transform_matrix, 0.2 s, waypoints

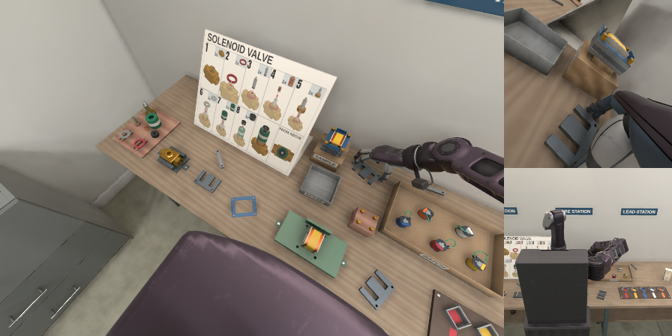R 550 -124 711, 0 0 -100, 26 97 0, 81, tips 13 -8 104, 20 87 105, 5 87 105, -8 33 55, -18 33 50. Base. Camera 107 33 1236, 42 26 -87, 53 -85 0
matrix: -0.965 0.262 0.003 0.550 0.262 0.965 0.002 -0.124 -0.002 0.003 -1.000 0.711; gripper: 0.081; thumb: 0.013 -0.008 0.104; index: 0.020 0.087 0.105; middle: 0.005 0.087 0.105; ring: -0.008 0.033 0.055; little: -0.018 0.033 0.050
base: 0.000 0.000 0.000

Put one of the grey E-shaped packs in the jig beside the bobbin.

matrix: -0.965 0.262 0.000 0.550 0.262 0.965 -0.001 -0.125 0.000 -0.001 -1.000 0.708; little: -0.017 0.033 0.050
